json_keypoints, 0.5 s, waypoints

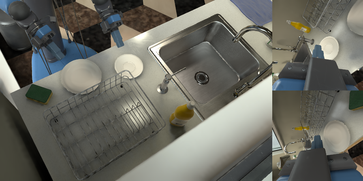R 446 -175 165, 87 14 -47, -39 -39 -83, 0. L 530 77 135, 87 -17 -46, -49 -28 -83, 0. Camera 989 -376 998, -25 37 -89, 66 74 12
{"right": {"points": [341.6, -191.2, 222.3, 449.8, -170.8, 173.7, 441.9, -178.6, 157.0]}, "left": {"points": [425.2, 97.0, 190.7, 525.0, 74.3, 127.2, 534.7, 79.9, 143.7]}}

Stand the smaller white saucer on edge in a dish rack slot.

{"right": {"points": [274.1, -179.7, 103.2, 387.0, -152.7, 66.6, 368.8, -157.3, 30.1]}, "left": {"points": [388.1, 133.0, 98.5, 486.0, 111.4, 29.4, 502.9, 107.9, 66.6]}}
